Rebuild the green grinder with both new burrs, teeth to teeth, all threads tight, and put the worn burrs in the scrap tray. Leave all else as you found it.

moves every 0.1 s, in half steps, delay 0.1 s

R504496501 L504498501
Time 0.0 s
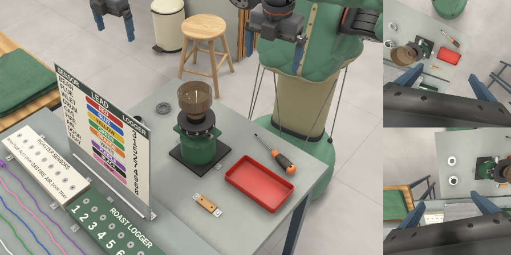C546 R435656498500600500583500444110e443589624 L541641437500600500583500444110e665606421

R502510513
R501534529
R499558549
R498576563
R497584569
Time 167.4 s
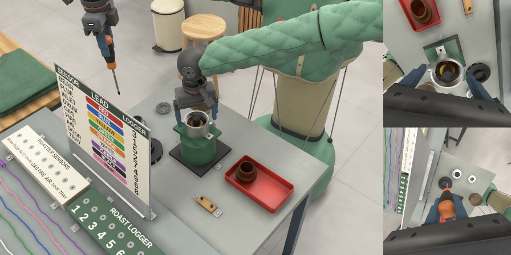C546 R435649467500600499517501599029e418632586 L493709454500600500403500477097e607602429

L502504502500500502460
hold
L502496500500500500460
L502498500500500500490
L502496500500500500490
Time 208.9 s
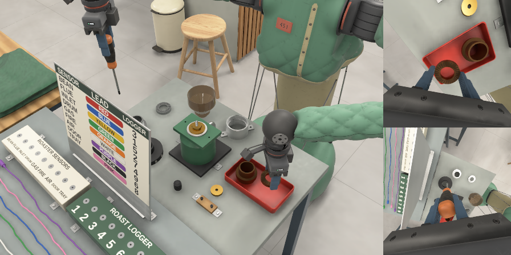C546 R435649467500600499517501599029e418632587 L546728413500600500494500600057e669646405

hold
L500498502
hold
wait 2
L502516500
L502538500
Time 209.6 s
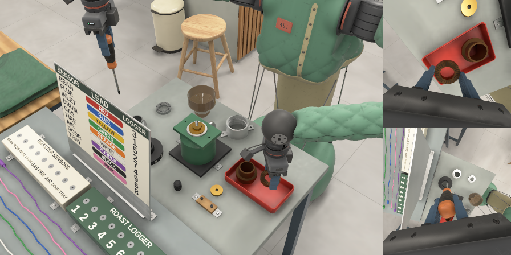C546 R435649467500600499517501599029e418632587 L545729413500600500494500600057e669646405

L504554501
L502554502
L502544502e483522493
L502532502
L502518500
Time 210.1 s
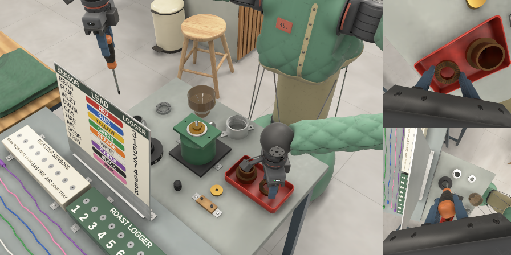C546 R435649467500600499517501599029e418632587 L545741413500600500494500600057e667652404

L504514501500500500511
L502506500
L502502502
L502498502
hold
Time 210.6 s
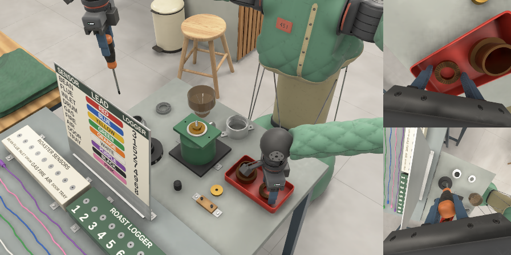C546 R435649467500600499517501599029e418632587 L545745413500600500494500600068e667654404

hold
L502474500
L499448504
L489418514e489466504
L478406528e473456505
L458414549
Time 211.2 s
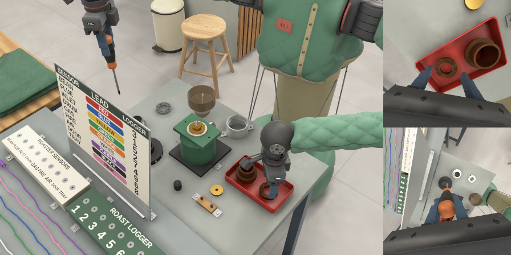C546 R435649467500600499517501599029e418632587 L545736414500600500494500600068e667650404

L442432568500500500509
L430448578
L430458580e406472501
L427462584e397470505
L429462582
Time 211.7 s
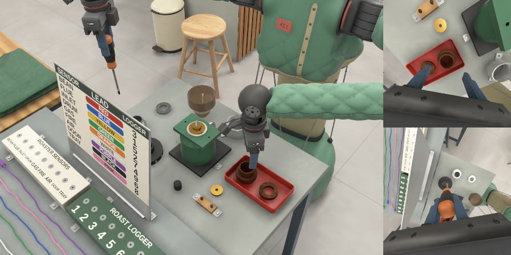C546 R435649467500600499517501599029e418632587 L529719431500600500494500600077e651639405

L429462582
L429462582
L429462582e399478519
L429462582e400476524
L429462584e397480527
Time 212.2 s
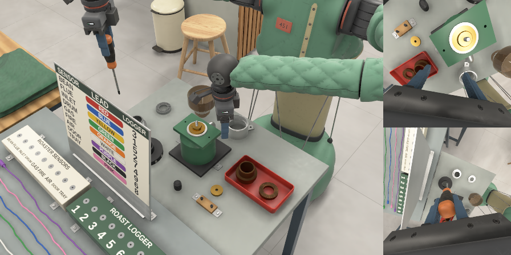C546 R435649467500600499517501599029e418632587 L511710453500600500494500600077e627631409

L429464584500500500500e399484530
L427466584e398486534
L427472586e397490538
L429478584e399496540
L429484584e400498544
